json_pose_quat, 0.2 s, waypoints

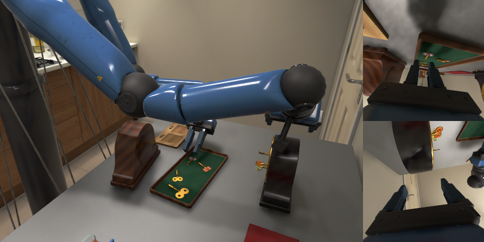R 712 -217 205, 26 72 -64, -94 34 0, 86. L 466 -95 42, -31 -72 -62, 92 -39 -1, 25. Base. Camera 470 -820 493, -5 90 -44, 100 5 0
{"right": {"position": [0.712, -0.217, 0.205], "rotation": [0.344, -0.519, 0.743, 0.244], "gripper": 0.086}, "left": {"position": [0.466, -0.095, 0.042], "rotation": [0.238, 0.750, 0.499, -0.363], "gripper": 0.025}, "base": [0.000, 0.000, 0.000]}

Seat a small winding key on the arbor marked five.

{"right": {"position": [0.710, -0.217, 0.206], "rotation": [0.346, -0.517, 0.744, 0.244]}, "left": {"position": [0.465, -0.093, 0.044], "rotation": [0.240, 0.750, 0.501, -0.359], "gripper": 0.039}}
